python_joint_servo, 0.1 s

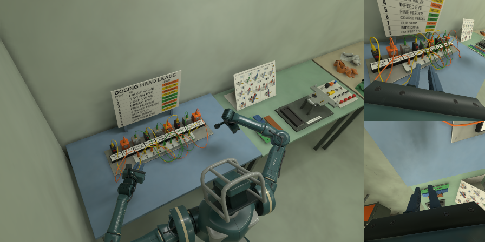R joints 127 41 -115 91 -83 105 -55, 491 -309 209, 6 -42 -91, 99 12 1, 20. L joints 94 99 -87 128 -77 31 -10, 446 303 193, 75 -51 -41, -56 -83 0, 20. Torso joints 310. Base. Camera -259 411 1451, 57 -27 -77, -35 -93 7
right.servo_j([2.217, 0.714, -2.009, 1.590, -1.455, 1.832, -0.964])
right.gripper.move(0.020)
left.servo_j([1.641, 1.735, -1.510, 2.240, -1.337, 0.537, -0.174])
left.gripper.move(0.020)
torso.move(0.310)
base.move(0.000, 0.000, 0.000)

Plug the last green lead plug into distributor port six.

right.servo_j([2.219, 0.713, -2.009, 1.587, -1.454, 1.835, -0.967])
left.servo_j([1.713, 1.835, -1.525, 2.211, -1.147, 0.623, -0.373])
torso.move(0.308)
